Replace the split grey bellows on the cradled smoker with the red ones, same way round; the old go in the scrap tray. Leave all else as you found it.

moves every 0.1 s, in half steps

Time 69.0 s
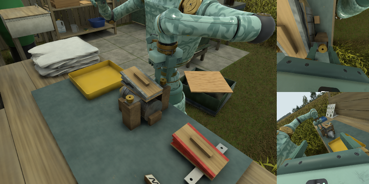C538 R463541493539522410408514464110e452581591 L527593390500600502595500530037e599542393

L501498502498608501479
hold
L500500500500500500500
L500500500502444499500
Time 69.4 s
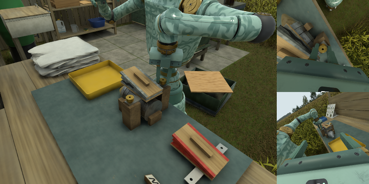C538 R464541493539522410408514464110e452581591 L527593390500600501599501487027e600542393

L500500500502404499500
L500500500502388499500
L503500500500384500500
L503500500500384500500
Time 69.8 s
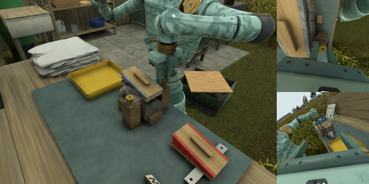C538 R463541493539522410408514464110e452581591 L527593390499600501580500560027e600542393

L503500500502384499500
L501500502502384499500
L501500502502384499500
L501500502502386499500
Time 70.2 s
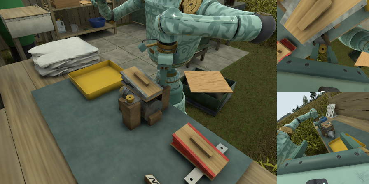C538 R463541493539522410408514464110e452581591 L527593390499600501508499600027e600542393

L501500502503384498500
L501500502504384499500
L501500502503384500500
L501500502502386499500
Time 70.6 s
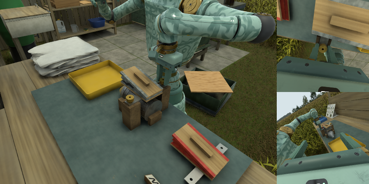C538 R464541493539522410408514464110e452581591 L527593390499600501429499570027e599542393

L501500502502386499500
L501500502503384500500
L501500502503384500500
L501500502502384499500
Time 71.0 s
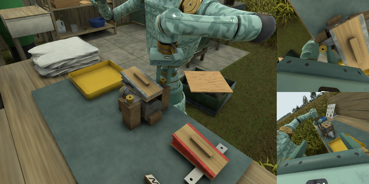C538 R464541493539522410408514464110e452581591 L527593390499600501400499493026e600542393

L501500502502384499500
L501500502502386499500
L501500502502386499500
L501500502502384499500
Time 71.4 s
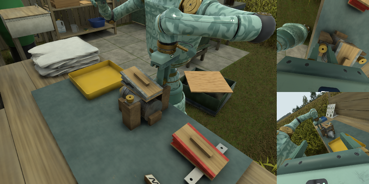C538 R464541493539522410408514464110e452581591 L527593390500600501440501420026e600542393

L500500500502384499500
L500500500502384499500
L500500500502392499500
L501498502500432500500
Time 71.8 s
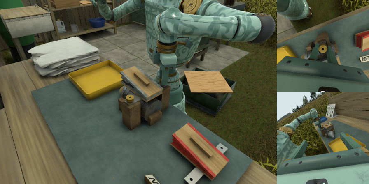C538 R463541493539522410408514464110e452581591 L527593390500600501519501402026e599542393

L501496502
L500494500501496502500
L500494500
L500496500500500500500
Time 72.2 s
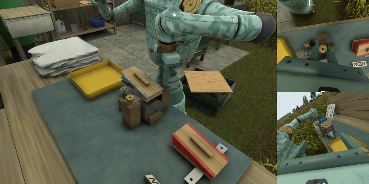C538 R463541493539522410408514464110e452581591 L527592390499600502530502405026e600541393

hold
hold
L501498502
L501494502500502500500
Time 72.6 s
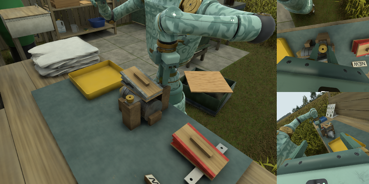C538 R463541493539522410408514464110e452581591 L527592390500600502530502405026e599542393

L497474500500510500500
L488452496500520500500e479526490
L463436492498540501500e437548483
L434432490498560501500e403542477
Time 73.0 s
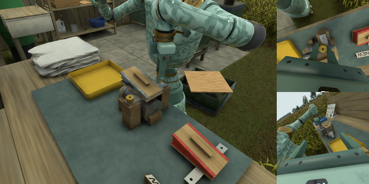C538 R464540493539522410408514464110e452581591 L521581388499600502508502400026e593547391

L415446491500572500500e396510480
L408460491500576500500e400480487
L410476490498576501500e415464494
L414490489498576504500e428460499
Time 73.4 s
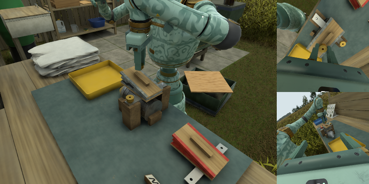C538 R463541493539522410408514464110e452581591 L502574386501600502454502411026e572545388

L416502488498574504500e432470504
L418512487498574504500e430482508
L422526489498576504500
L425536491499576506500
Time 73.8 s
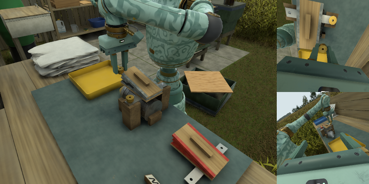C538 R463541493539522410408514464110e452581591 L485578384501600501414501449026e557540389

L432546494501576504500
L437556493500576503500
L445566495498576504500
L453576496498576504500
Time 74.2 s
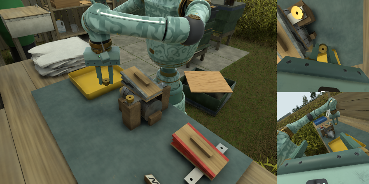C538 R463541493539522410408514464110e452581591 L472590382500600501400500503026e545543393

L461584496500576503500
L469592497500574503500
L477598499501570504500
L486596500501562504500
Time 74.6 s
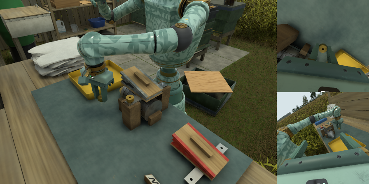C538 R463541493539522410408514464110e452581591 L466610381500600502416500553026e538550396

L492580503500546503500
L497562502500530503500
L500544503500516503500
L501528502
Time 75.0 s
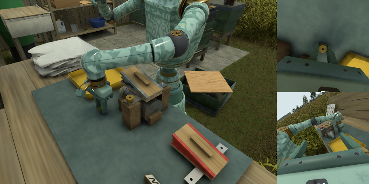C538 R463541493539522410408514464110e452581591 L465622382500600501428499569026e536557398

L501514502
L500504500
hold
hold
L500500500
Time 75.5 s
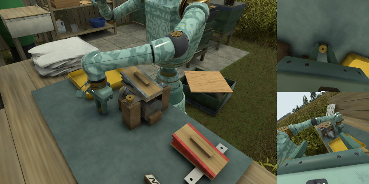C538 R464541493539522410408514464110e452581591 L465622382500600501428499569026e536557398

hold
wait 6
L500500500500500500516
hold
hold
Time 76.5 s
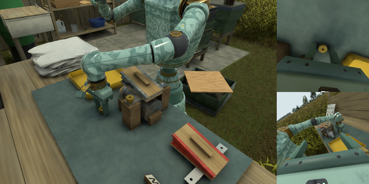C538 R463541493539522410408514464110e452581591 L465622381500600501428499569042e536557398

L501498502
L501494502
L502480499
L502464499500504500500
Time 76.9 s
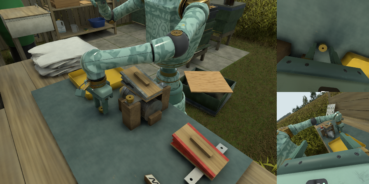C538 R463541493539522410408514464110e452581591 L465620381499600501428499569042e536557398

L506452498500516500500
L509448496500530500500
L519450492500548500500
L525454487500564500500
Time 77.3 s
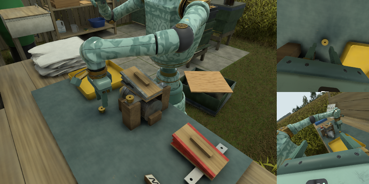C538 R463541493539522410408514464110e452581591 L468609380500600501450499586042e539551396

L529458485500570503500
L529464485500572503500
L527468486498572501500
L527470486500570500500
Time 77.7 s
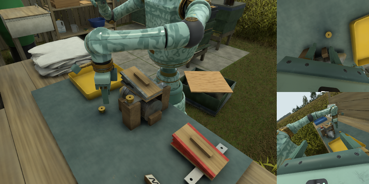C538 R463541493539522410408514464110e452581591 L474602377499600501501499600042e545545393

L527470486500570500500
L527470486498572501500
L527472486498572501500
L527474486498570501500
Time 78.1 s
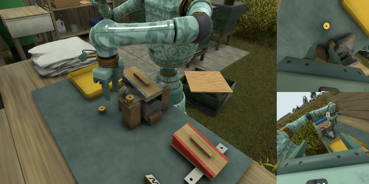C538 R463541493539522410408514464110e452581591 L479596373499600501551499586042e550540391

L529474485498570501500
L529474485500572500500
L530474484500572500500
L530474484498572501500
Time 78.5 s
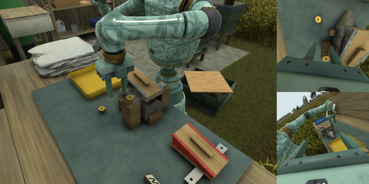C538 R463541493539522410408514464110e452581591 L486590370500600501588500548042e555537390

L535472483498572501500
L535472480498568501500
L535476480500560500500
L532482483500552500500
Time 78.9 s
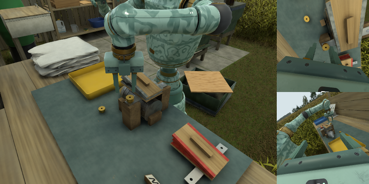C538 R463541493539522410408514464110e452581591 L493585366500600501600500502042e561533389

L525490487500538500500
L517498493500524500500
L509502496
hold
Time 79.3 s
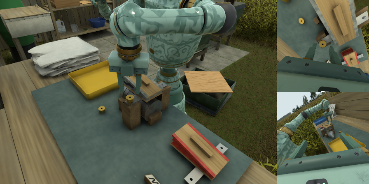C538 R463541493539522410408514464110e452581591 L496584364500600502599501487042e565533389

L500498500500500500500
hold
hold
L501502502
L501518502497498500500
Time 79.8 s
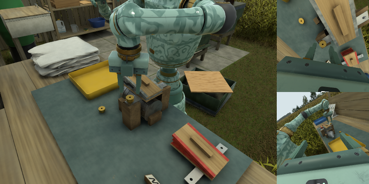C538 R463541493539522410408514464110e452581591 L496585364500600501599500487042e565533389

L498534501497496500500
L500540500497496500500
L500534500
L501520502
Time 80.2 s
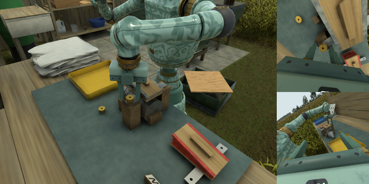C538 R463541493539522410408514464110e452581591 L496593364500600500599500489042e565536389

L501508502500500500474
hold
hold
hold
L500498500500498500500
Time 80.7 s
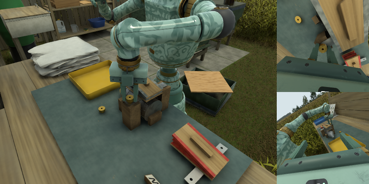C538 R463541493539522410408514464110e452581591 L496593364500600500599500489026e565537389

L500498500500490500500
L500498500500476500500
L502498499500438500500
L502498499501400502500
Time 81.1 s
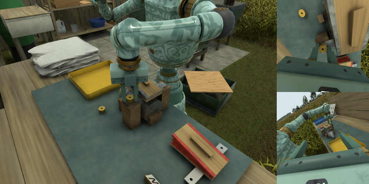C538 R463541493539522410408514464110e452581591 L496593364500600499598500522026e565537389

L502498499503384500500
L500498500503382500500
L501498502502380499500
L503498500500380500500
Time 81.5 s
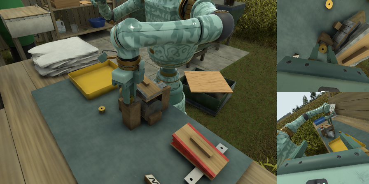C538 R463541493539522410408514464110e452581591 L496593364500600500545500589026e565539388

L503498500502382499500
L503498500502380499500
L503498500503380500500
L501498502503380500500
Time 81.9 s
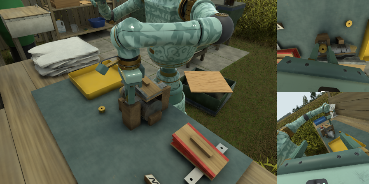C538 R463541493539522410408514464110e452581591 L496593364500600499460501591026e565541388

L501498502503382500500
L501498502503382500500
L501498502503380500500
L501498502503380500500
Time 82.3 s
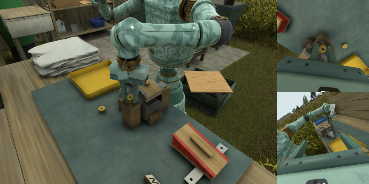C538 R463541493539522410408514464110e452581591 L496593364500600499404501527026e565543388

L501496502503382500500
L501496502503382500500
L501496502501380502500
L501496502501380502500
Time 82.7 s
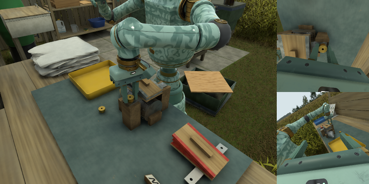C538 R463541493539522410408514464110e452581591 L496593364501600499418500442026e564545388

L500496500501380502500
L500496500501382502500
L500496500501380502500
L500496500501380502500
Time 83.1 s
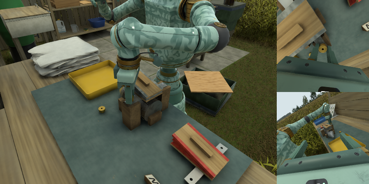C538 R463541493539522410408514464110e452581591 L496593364500600499493499400026e564548389

L500496500501380502500
L500496500501390502500
L500496500501430502500
L502496499501474502500
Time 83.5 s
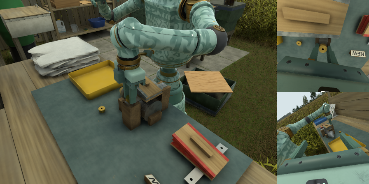C538 R463541493539522410408514464110e452581591 L496593364500600499554499416026e563550389

hold
hold
L501498502500500500500
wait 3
L502498499500550500511
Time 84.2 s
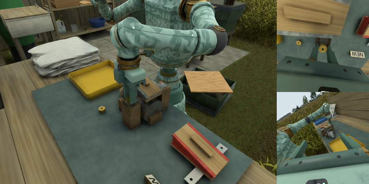C538 R463541493539522410408514464110e452581591 L496593364500600499551499414026e563550389

L502498499500600500500
L503498500500618500500
L501498502500618500500
L500500503498618501500
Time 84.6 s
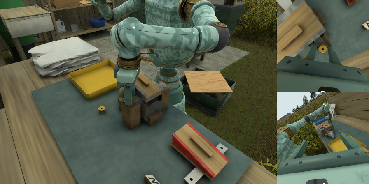C538 R463541493539522410408514464110e452581591 L496593364500600500468500405037e564548388

L501500502498620501500
L500498500497620500500
L500498500497618500500
L500500500500618500500
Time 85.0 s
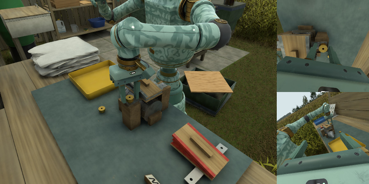C538 R463541493539522410408514464110e452581591 L496593364500600500406500465037e564545388

L501500502500620500500
L501498502498620501500
L501498502498620501500
L501500502498620501500
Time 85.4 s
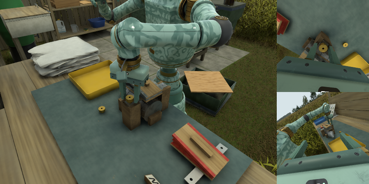C538 R464541493539522410408514464110e452581591 L496593364500600500414500551037e565543388

L500500500498618501500
L500500500497618500500
L500498500497620500500
L501498502500620500500
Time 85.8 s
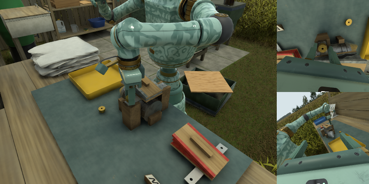C538 R463541493539522410408514464110e452581591 L496593364500600499485501599037e565541388

L501498502500620500500
L501500502498620501500
L500500500498618501500
L500500500500618500500
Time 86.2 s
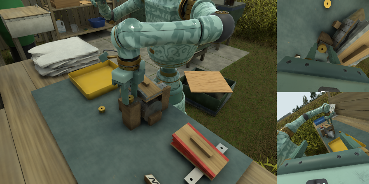C538 R464541493539522410408514464110e452581591 L496593364500600500567500574037e565539388

L500500500498618501500
L501500502498620501500
L501498502498620501500
L501498502497618500500
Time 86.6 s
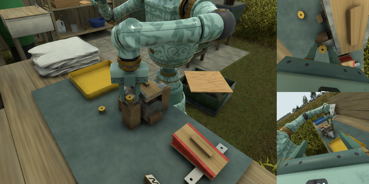C538 R464541493539522410408514464110e452581591 L496593364500600500600500495037e565538388

L501500502499610498479
L500500500500560500500
L502500499500500500500
L502498499500442500500
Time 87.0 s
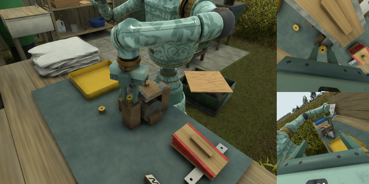C538 R463541493539522410408514464110e452581591 L496594364500600500594500467027e565537388

L502498499500402500500
L502498499502386499500
L502498499503382500500
L502498499500380500500
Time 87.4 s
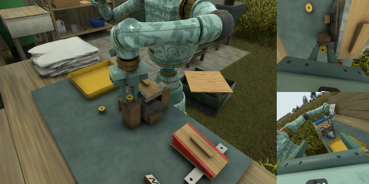C538 R463541493539522410408514464110e452581591 L495593364500600500588500548027e565539388

L504498499500380500500
L504498499502382499500
L506498501502382499500
L506498501502380499500
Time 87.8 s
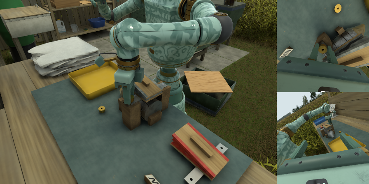C538 R463541493539522410408514464110e452581591 L495593364500600499520501598027e564541388

L506498501503382500500
L506498501503382500500e499502498
L504498502503382500500
L504498502502382499500
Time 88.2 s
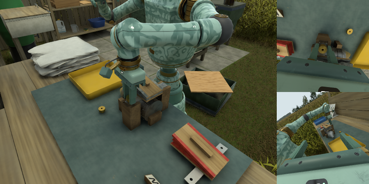C538 R463541493539522410408514464110e452581591 L495593364500600499438501578027e565542388

L504498502503382500500
L502498503503382500500
L502498503503382500500
L502498503503382500500
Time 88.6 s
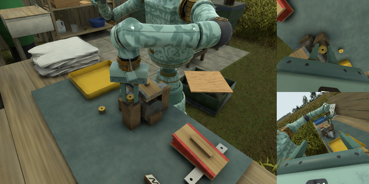C538 R464541493539522410408514464110e452581591 L496593364500600499400500502027e565544388

L501498504503382500500
L501498504503382500500
L500498503501384502500
L500498503501384502500
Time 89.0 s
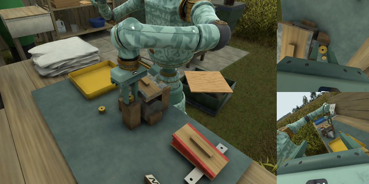C538 R464541493539522410408514464110e452581591 L496593364501600499434500425027e564546388

L500498503501382502500
L498498501501382502500
L500498500501382502500
L500498500501382502500
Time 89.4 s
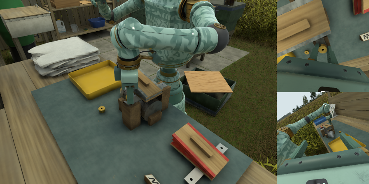C538 R463541493539522410408514464110e452581591 L496594364501600499516499401027e564549389

L499496498501390502500
L499496498501432502500
L500498500501474502500
hold
